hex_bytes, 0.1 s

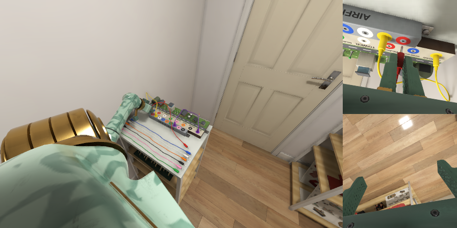R 449 201 -227, 0 100 0, -64 0 77, 110. L -135 543 643, 37 77 53, -81 -1 58, 10. Base. Head 50 42. Camera 621, 0 67 74, 100 0 0

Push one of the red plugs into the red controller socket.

80080080080080080000081E80A81E800800800FFF800800800800800
